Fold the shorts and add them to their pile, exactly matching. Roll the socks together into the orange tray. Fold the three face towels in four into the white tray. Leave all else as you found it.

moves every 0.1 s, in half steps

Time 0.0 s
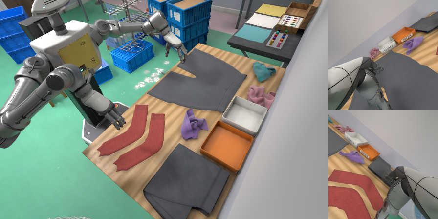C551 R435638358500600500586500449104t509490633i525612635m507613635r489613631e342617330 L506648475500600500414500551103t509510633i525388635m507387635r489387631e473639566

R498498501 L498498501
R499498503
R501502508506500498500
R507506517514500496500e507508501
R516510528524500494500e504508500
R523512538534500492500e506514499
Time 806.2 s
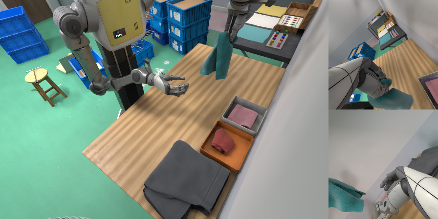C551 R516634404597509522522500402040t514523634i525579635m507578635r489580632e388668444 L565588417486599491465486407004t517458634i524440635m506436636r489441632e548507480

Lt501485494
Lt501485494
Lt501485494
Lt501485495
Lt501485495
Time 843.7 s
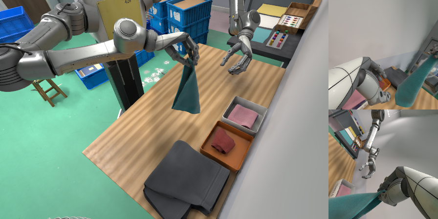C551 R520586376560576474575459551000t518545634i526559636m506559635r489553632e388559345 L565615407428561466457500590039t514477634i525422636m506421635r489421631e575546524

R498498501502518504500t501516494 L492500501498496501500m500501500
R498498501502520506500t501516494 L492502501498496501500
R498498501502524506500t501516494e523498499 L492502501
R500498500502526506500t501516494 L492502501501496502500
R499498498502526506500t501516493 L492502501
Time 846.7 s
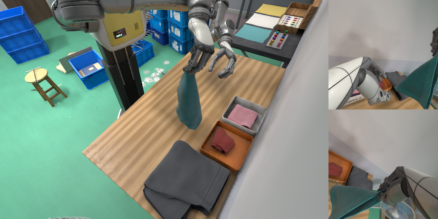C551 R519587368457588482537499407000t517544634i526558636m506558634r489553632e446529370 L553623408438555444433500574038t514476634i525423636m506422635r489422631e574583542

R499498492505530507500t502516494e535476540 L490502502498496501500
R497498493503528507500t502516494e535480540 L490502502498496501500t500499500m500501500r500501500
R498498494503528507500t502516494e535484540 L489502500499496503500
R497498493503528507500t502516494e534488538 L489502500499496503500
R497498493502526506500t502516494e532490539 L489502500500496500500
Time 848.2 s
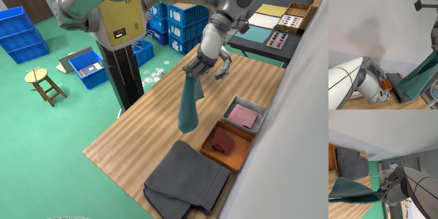C551 R519587365445581518482509402000t517544634i526558636m506558634r489553632e464522391 L550625408442552438427500569036t514476634i525423635m506423635r489422631e571595544

Rt502516494 L496498500
Rt502516494
Rt502516494
Rt502516494
Rt502516494
R493498499t502516494
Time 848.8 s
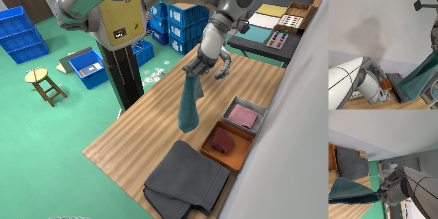C551 R519587365445581517482509402000t517544634i526558636m506558634r489553632e464522392 L549625408442552438427500569036t514476634i525423635m506423635r489422631e571595544

Rt502516494
Rt502516494
Rt502516494
Rt502516494
Rt502516494
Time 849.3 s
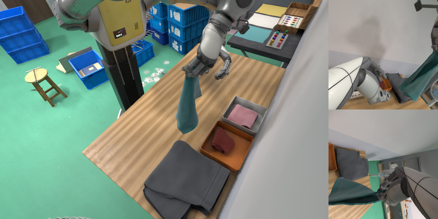C551 R519587365445581517482509402000t517544634i526558636m506558634r489553632e464522392 L549625408442552438427500569036t514476634i525423635m506423635r489422631e571595544

Rt502516494
Rt502516494
Rt502516494
Rt502516494
Rt502516494
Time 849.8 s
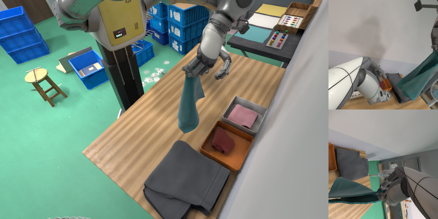C551 R519587365445581517482509402000t517544634i526558636m506558634r489553632e464522392 L549625408442552438427500569036t514476634i525423635m506423635r489422631e571595544

Rt502516494
Rt502516494
Rt502516494
Rt502516494
Rt502516494
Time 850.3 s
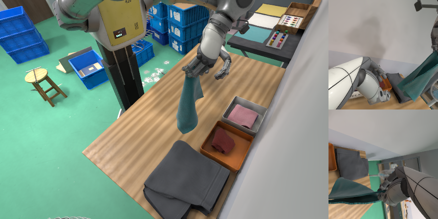C551 R519587365445581517482509402000t517544634i526558636m506558634r489553632e464522392 L549625408442552438427500569036t514476634i525423635m506423635r489422631e571595544

Rt502516494
Rt502516494
Rt502516494
Rt502516494
Rt502516494
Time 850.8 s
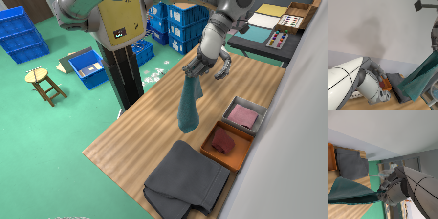C551 R519587365445581517482509402000t517544634i526558636m506558634r489553632e464522392 L549625408442552438427500569036t514476634i525423635m506423635r489422631e571595544

Rt502516494
Rt502516494
Rt502516494
Rt502516494
Rt502516494
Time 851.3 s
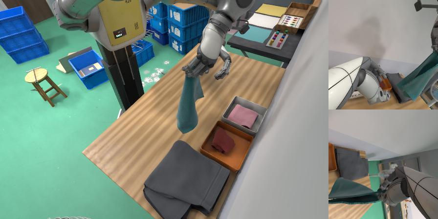C551 R519587365445581517482509402000t517544634i526558636m506558634r489553632e464522392 L549625408442552438427500569036t514476634i525423635m506423635r489422631e571595544

Rt502516494
Rt502516494
Rt502516494
Rt502516494
Rt502516494
Rt502516494
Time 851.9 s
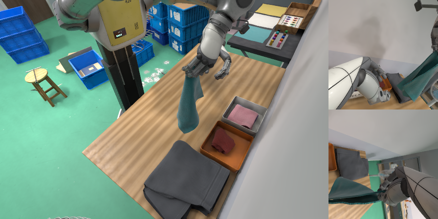C551 R519587365445581517482509402000t517544634i526558636m506558634r489553632e464522392 L549625408442552438427500569036t514476634i525423635m506423635r489422631e571595544

Rt502516494
Rt502516494
Rt502516494
Rt502516494 Lt500499500i500501500
Rt502516494 L493494494500498500500t500497499i500502499r500501500
Rt502516494 L489486485500496500500t500499500i500501500
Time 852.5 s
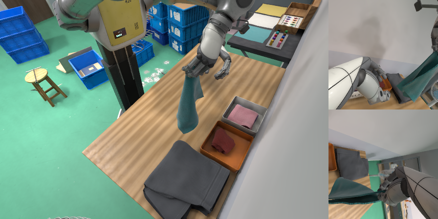C551 R519587365445581517482509402000t517544634i526558636m506558634r489553632e464522392 L549624407442552437427500568033t515474634i525425635m506423635r489423631e571596544

Rt502516494 L485478476498492501500t500499500r500502500
Rt502516494 L484474472496490502500t500495499i500503500m500501500r500502500
Rt502516494 L480470469496490502500t500499500i500501500m500502500
Rt502516494 L479468466497490503500t500498500i500501500m501500500r500502500
Rt502516494 L476466460497490503500t500494499i500503499m500501500
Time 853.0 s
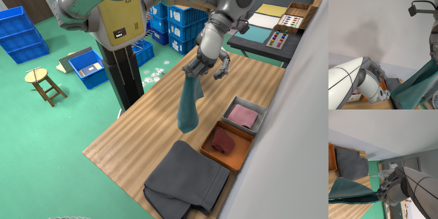C551 R519587365445581517482509402000t517544634i526558636m506558634r489553632e464522392 L545617399446549431421500562030t515471634i525426635m507424635r489426631e571601536

Rt502516494 L476468460496488502500t500499500i500501500m500502500
Rt502516494 L476470460496490502500m499500500r500501500
Rt502516494 L474474461496492502500t500497500i500502500m500501500r500501500
Rt502516494 L475478463498494501500t500501500i500501500m500502500
Rt502516494 L477484466498494501500t500499500m501500500
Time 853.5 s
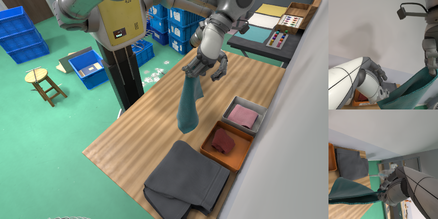C551 R519587365445581517482509402000t517544634i526558636m506558634r489553632e464522392 L540611388451547427417500556025t515469634i525429635m506426635r489427631e570607523

Rt502516494 L478490468t500494499i500504500m500502500
Rt502516494 L477494466t500501500i500499500
Rt502516494 L475494467e496506456
Rt502516494 L475496467t499505501i500498500e496502456
Rt502516494 L475496467
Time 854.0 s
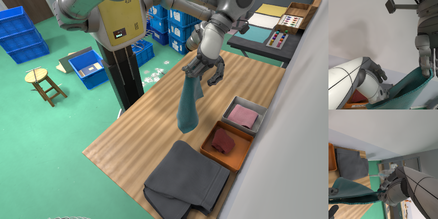C551 R519587365445581517482509402000t517544634i526558636m506558634r489553632e464522392 L535610380452546426416500555026t515470634i525428635m506428635r489427631e569609511

Rt502516494 L473496468
Rt502516494 L477496471
Rt502516494 L478498475
Rt502516494 L481496480
Rt502516494 L485496485
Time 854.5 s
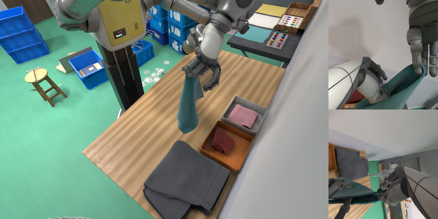C551 R519587365445581517482509402000t517544634i526558636m506558634r489553632e464522392 L530609373451546426416500555026t515471634i525429635m506428635r489427631e567611502

Rt502516494 L490498491
Rt502516494
Rt502516494
Rt502516494
Rt502516494
Rt502516494
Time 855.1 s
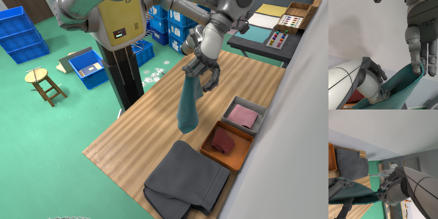C551 R519587365445581517482509402000t517544634i526558636m506558634r489553632e464522392 L530610372452546426416500555026t515471634i525429635m506428635r489427631e566612501

Rt502516494
Rt502516494
Rt502516494
Rt502516494
Rt502516494
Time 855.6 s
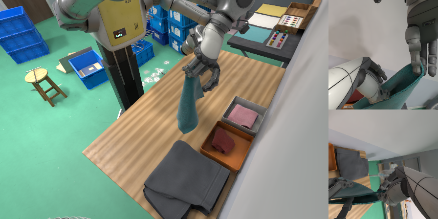C551 R519587365445581517482509402000t517544634i526558636m506558634r489553632e464522392 L530610372452546426416500555026t515471634i525429635m506428635r489427631e566612501

Rt502516494
Rt502516494
Rt502516494
Rt502516494
Rt502516494 L498504501500502500500
Rt502516494 L501512502498506501500
Rt502516494 L502520504498508501500
Rt502516494 L502522506498508501500e503502516
Rt502516494 L504524505498510501500
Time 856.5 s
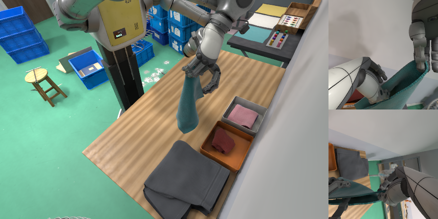C551 R519587365445581517482509402000t517544634i526558636m506558634r489553632e464522392 L530613372448545427419500558026t515471634i525429635m506428635r489427631e566613504

Rt502516494 L504526505498512501500
Rt502516494 L502528506498512501500
Rt502516494 L503528507497512503500
Rt502516494 L503528507497514503500
Rt502516494 L506530508499514503500
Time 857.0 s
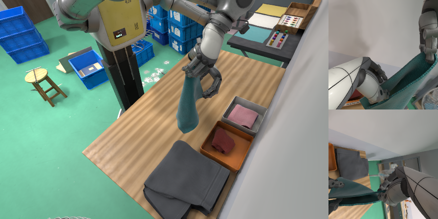C551 R519587365445581517482509402000t517544634i526558636m506558634r489553632e464522392 L531620374440543432425500566026t515471634i525429635m506428635r489427631e567614509

Rt502516494 L506530508498516501500
Rt502516494 L506530508498518501500
Rt502516494 L503528507497518503500
Rt502516494 L503524507497514503500
Rt502516494 L501522508498510501500
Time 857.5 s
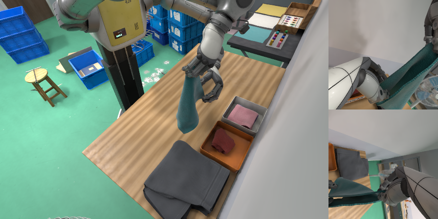C551 R519587365445581517482509402000t517544634i526558636m506558634r489553632e464522392 L533629376429540442437500577026t515471634i525429635m506428635r489427631e568611512

Rt502516494 L501518506500510500500
Rt502516494 L501518506500508500500
Rt502516494 L502514506498506501500
Rt502516494 L500512504498506501500
Rt502516494 L499508503
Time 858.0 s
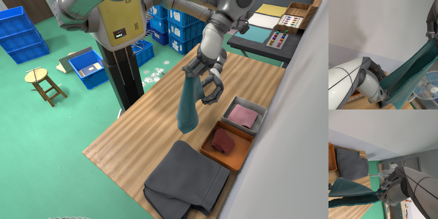C551 R519587365445581517482509402000t517544634i526558636m506558634r489553632e464522392 L534633378425538446442501582026t515471634i525429635m506428635r489427631e569609513

Rt502516494
Rt502516494
Rt502516494
Rt502516494
Rt502516494
Rt502516494
Rt502516494
Rt502516494 L494498501
Rt502516494
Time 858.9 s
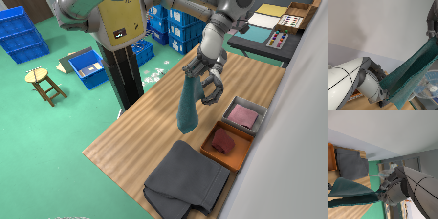C551 R519587365445581517482509402000t517544634i526558636m506558634r489553632e464522392 L534634378425538447443501582026t515471634i525429635m506428635r489427631e569609513

Rt502516494
Rt502516494 L498498501
Rt502516494 Lt500499500i500499500
Rt502516494 Lt500497500i500502500m500503500r500503500
Rt502516494 L497498503t500496499i500501500m500501500r500505500
Rt502516494 L498496505t501491498i500504499m500501500r500505500
Rt502516494 Lt500498500i500501500m500502500r500501500
Rt502516494 L497496503t500499501i500503501m500504501r500503500
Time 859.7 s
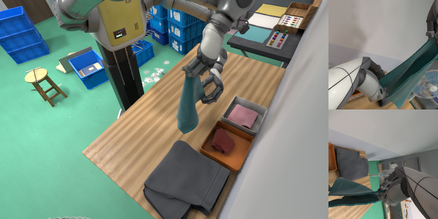C551 R519587365445581517482509402000t517544634i526558636m506558634r489553632e464522392 L534634379425538447443501582017t516464633i525431635m506430635r489432631e569609513

Rt502516494 L497498503t500500501i500502501m500504500
Rt502516494 L499498503t500497500i500504500m500505500r500504500
Rt502516494 L499498503t501496500i500506500m500505500r500504500
Rt502516494 Lt501496500m500505500r500504500
Rt502516494 Li500506500m500505500r500504500
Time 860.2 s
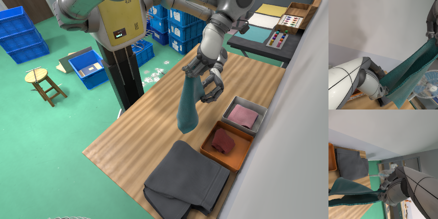C551 R519587365445581517482509402000t517544634i526558636m506558634r489553632e464522392 L534633379425538447443501582008t517462634i525437636m506437635r489438631e570609514

Rt502516494 Lt501497501i500506500m500505500r500504500
Rt502516494 Lt501497501i500506500m500505500r500505500
Rt502516494 Lt501495500i500507499m500505500r500505500
Rt502516494 Lt501493499i500507498m500506499r500505500
Rt502516494 Lt501494499m500507499r500505500
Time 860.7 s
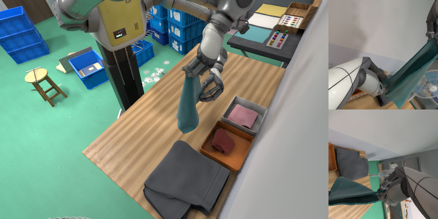C551 R519587365445581517482509402000t517544634i526558636m506558634r489553632e464522392 L534633379425538447443500582001t517460636i526443636m506443637r489445631e570609514

Rt502516494 Lt501490497i498506498m500504498
Rt502516494 Lt502483495i497509497m500505497
Rt502516494 Lt503477491i496513495m499507495
Rt502516494 Lt503477492
Rt502516494 Lt503477492m499507496
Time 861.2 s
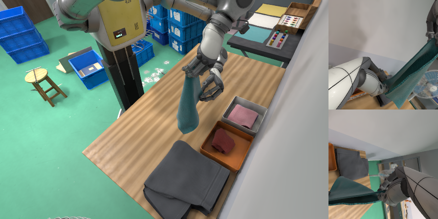C551 R519587365445581517482509402000t517544634i526558636m506558634r489553632e464522392 L534633379425538447443501582000t517459636i525444636m506444636r489448631e570609514

Rt502516494 Lt503477492
Rt502516494 Lt503477492
Rt502516494 Lt503477492
Rt502516494 Lt503478492
Rt502516494 Lt503478492
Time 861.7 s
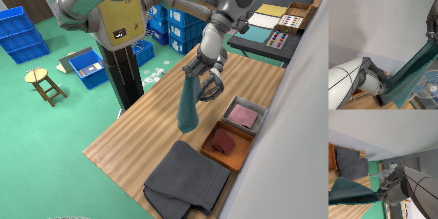C551 R519587365445581517482509402000t517544634i526558636m506558634r489553632e464522392 L534633379425538447443501582000t517459636i525444636m506444636r489448631e570609514

Rt502516494 Lt503478492
Rt502516494 Lt503478492
Rt502516494 Lt503478492
Rt502516494 Lt503478492
Rt502516494 Lt503478492
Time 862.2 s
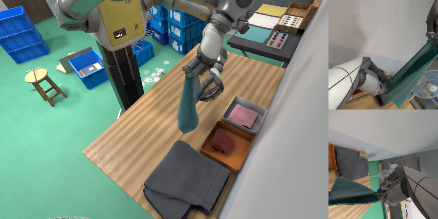C551 R519587365445581517482509402000t517544634i526558636m506558634r489553632e464522392 L534633379425538447443501582000t517459636i525444636m506444636r489448631e570609514

Rt502516494 L496496502t503478492
R494498502499496498500t502516494 L496496506504500498500t503478492
R495500504500490496500t502516494e499488507 L496494511505498496500t503478492
R493500505500486496500t502516494 L497492514505496491500t503478492
R492500506500484496500t502516494e492480508 L496490517504496489500t503478492
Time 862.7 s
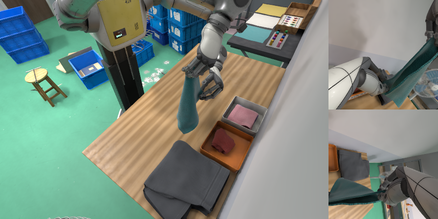C551 R519587365445582515487509401000t517544634i526558636m506558634r489553632e462519393 L534633381426541447442500581000t517459636i525444636m506444636r489448631e570607515

R492502508500482496500t502516494 L497490519507496491500t503478492
R493504505500480496500t502516494 L497490519509496490500t503478492
R492506506501478493500t502516494 L498490520510496487500t503478492
R492506506501478493500t502516494 L498490520510496487500t503478492e513462505
R490504507501478493500t502516494 L498488520510496487500t503478492
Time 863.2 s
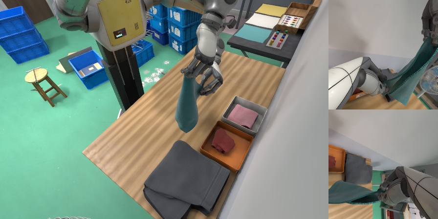C551 R518589366447585505507510401000t517544634i526558636m506558634r489553632e457513391 L535631386433553447438500579000t517459636i525444636m506444636r489448631e573601519

R491504508501478493500t502516494 L498488520510498489500t503478492
R491508508503478492500t502516494e476496475 L499486522510498489500t503477492
R490510507503478492500t502516494e474500470 L500486524510496489500t503477492
R488516507505478491500t502516494e472500471 L500484526512496488500t503478492
R487518510507476491500t502516494 L501484528514496487500t503478492
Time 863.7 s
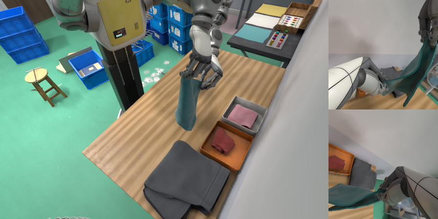C551 R517592368453588496528511404000t518544634i526558636m506558634r489553632e449510385 L536629392441564451436499576000t517459636i525444636m506444636r489448631e575591521

R487520510507476491500t502516494 L504482529514498487500t503478492
R484522509507476491500t502516494 L502482530516498487500t503478492
R484524509506476489500t502516494 L501484528516498487500t503478492
R484524509508478488500t502516494 L500486526516496487500t503478492
R483524507509480490500t502516494 L497488523516498487500t503477492
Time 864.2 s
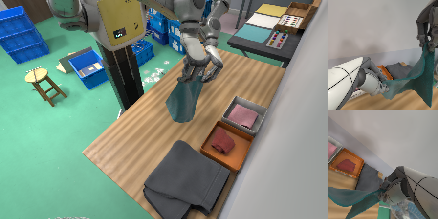C551 R514598370462592492549513413000t518544634i526558636m506558634r489553632e440510378 L537625400450576458433497574000t517459636i525444636m506444636r489448631e577578523

R483524507509480492500t502516494 L497490523517498488500t503477492
R482526508509480492500t502516494 L496492521517498488500t503478492
R482526508509482492500t502516494 L493494520519498488500t503478492
R481526506509482492500t502516494 L491496519519498488500t503478492e501462478
R479526507509482492500t502516494 L488496518519498488500t503477492
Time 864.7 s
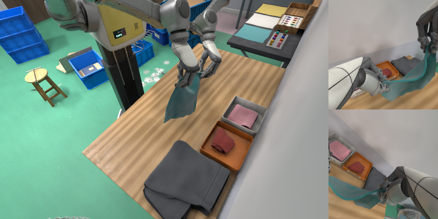C551 R511605372470595493564515425000t518544634i526558636m506557634r489553632e431513370 L537624406459586470431493572000t517459636i525444636m506444636r489448631e578568520

R479528507510484493500t502516494e472518475 L488496518519498488500t503477492
R479526507510486493500t502516494 L488496518519498488500t503477492
R480528509510486493500t502516494 L488496518519498488500t503478492
R479528507510486493500t502516494 L486498517519498489500t503478492
R481528506510486493500t502516494 L484498513519500489500t503477492
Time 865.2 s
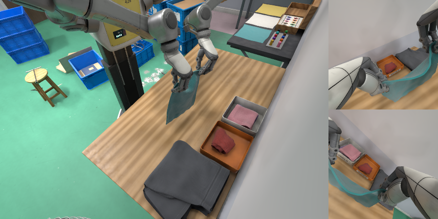C551 R507613374476597498575517435000t518544634i526558636m506557634r489553632e423518364 L535624411469594484429488569000t517459636i525444636m506444636r489448631e577561514

R479528507510488493500t502516494 L484496513518500490500t503477492
R479528507510490493500t502516494 L482498514518500490500t503477492
R479528507511490495500t502516494 L482502514519500489500t503477492
R481530506509490496500t502516494 L480504513519500489500t503477492
R482530508509490496500t502516493 L480506513519500489500t503477492
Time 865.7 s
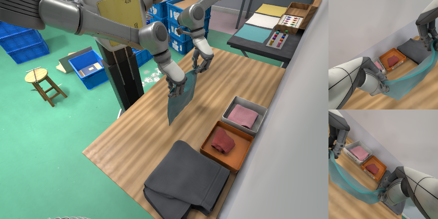C551 R502621376480598504581519445000t518544634i526558636m506557634r489553632e416525357 L532625415477597499427484567000t517459636i525444636m506444636r489448631e576557505

R481528506510492498500t502516493 L480508513518500490500t503477492
R483524507510492498500t502516494e486520488 L481506512517502493500t503477492e491484460
R485520506507494497500t502516494e490516491 L484506509513502494500t503477492e492486466
R489514505506496498500t502517494 L488502507511500495500t503477492
R493508503t502516493 Lt503477492
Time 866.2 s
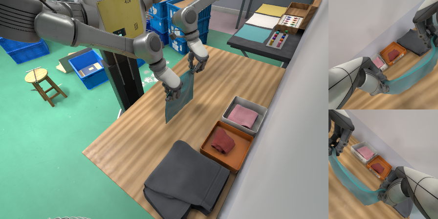C551 R499627377482598510585521452000t518544634i526558636m506557634r489553632e412530354 L528627418483598512426480565000t517459636i525444636m506444636r489448631e574553496

Rt502516493 L497500503t503477492
Rt502516493 Lt503477492
Rt502517494 Lt503477492
Rt502517494 Lt503477492
Rt502517494 Lt503477492
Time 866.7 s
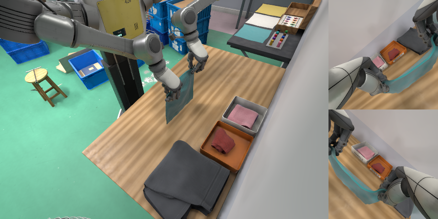C551 R499627378482598511585521452000t518544634i526558636m506557634r489553632e412530354 L528627418484598513426479564000t517459636i525444636m506444636r489448631e574553495

Rt502516493 Lt503477492
R501498502t502516493 Lt503477492
Rt502516494 L501498502t503477492
Rt502517494 Lt503477492
Rt502517494 Lt503477492
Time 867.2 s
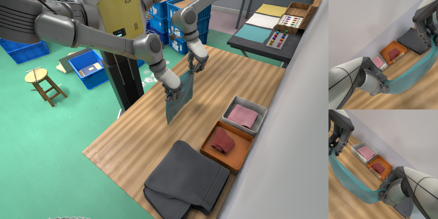C551 R499627377482598511585521452000t518544634i526558636m506557634r489553632e412530354 L528627418484598513426479564000t517459636i525444636m506444636r489448631e574553496

Rt502516493 Lt503477492
Rt502516493 L496498502t503477492
Rt502516494 Lt503477492
Rt502517494 Lt503477492
Rt502517494 Lt503477492
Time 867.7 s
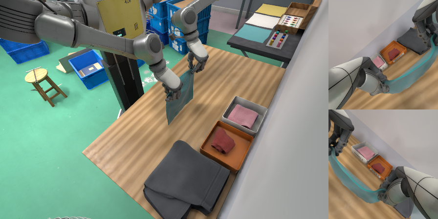C551 R499627378482598511585521452000t518544634i526558636m506557634r489553632e412530354 L528627418484598513426479564000t517459636i525444636m506444636r489448631e574553495

Rt502516493 Lt503477492
Rt502516493 Lt503477492
Rt502516494 Lt503477492
Rt502517494 Lt503477492
Rt502517494 Lt503477492
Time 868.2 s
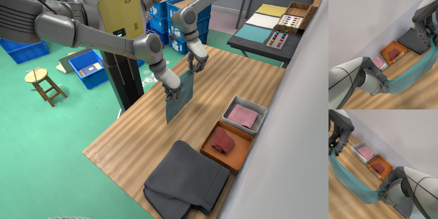C551 R499627378482598511585521452000t518544634i526558636m506557634r489553632e412530354 L528627418484598513426479564000t517459636i525444636m506444636r489448631e574553495

Rt502516493 Lt503477492
Rt502516493 Lt503477492
Rt502516494 Lt503477492
Rt502517494 Lt503477492
Rt502517494 Lt503477492
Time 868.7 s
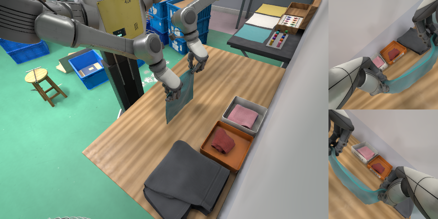C551 R499627378482598511585521452000t518544634i526558636m506557634r489553632e412530354 L528627418484598513426479564000t517459636i525444636m506444636r489448631e574553495

Rt502516493 Lt503477492
Rt502516493 Lt503477492
Rt502516494 Lt503477492
Rt502517494 Lt503477492
R496502502t502517494 L498500501t503477492
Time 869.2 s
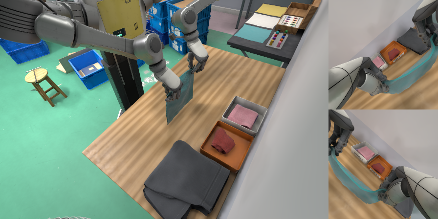C551 R499627378482598511585521452000t518544634i526558636m506557634r489553632e412530354 L528627418484598513426479564000t517459636i525444636m506444636r489448631e574553495

R496510502t502516493 L499506503t503477492
R498518501t502516493 L500510504t503477492
R497524499t502516494 L500514504t503477492
R496528500t502516494 L500518504t503477492
R496528500t502517494 L499520503t503477492
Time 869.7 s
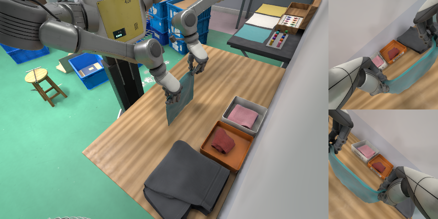C551 R499632377482598511585521452000t518544634i526558636m506557634r489553632e413534353 L528631419484598513426479564000t517459636i525444636m506444636r489448631e574556496

R497528499t502516494 L501520502t503477492
R504524494t502516494 L506518498t503477492
R510520489t502516493 L514518492t503477492
R520518485t502516493 L522518486t503477492
R525518483t502516494 L529518481t503478492
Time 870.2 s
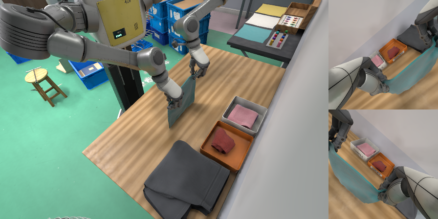C551 R501639375482598511585521452000t518544634i526558636m506557634r489553632e416540352 L531636417484598513426479564000t517459636i525443636m506444636r489448631e575560495

R528516479t502516494e530514504 L532518478t503478492
R530516478t502516494e528508505 L532518478t503477492
R529516481t502516494 L531516480t503477492
R527516482t502516494 L529516481t503477492
R524514481499498498500t502516494 L531516480497500497500t503478492
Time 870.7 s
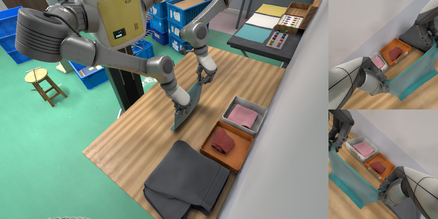C551 R509644370482598511585521452000t518544634i526558636m506557634r489553632e423543353 L539641411484598514426479564000t517459636i525444636m506444636r489448631e575563495

R526514480498498496500t502516494 L529516481t503478492e500506496
R526516480497500497500t502516494 L529516481498500496500t503477492e498508490
R526518480497500497500t502516494 L528518479498500496500t503477492e497516488
R524520481498500496500t502516494 L529522481497500497500t503478492e499518494
R526518480498500494500t502516494 L529520481497500497500t503478492e499518494
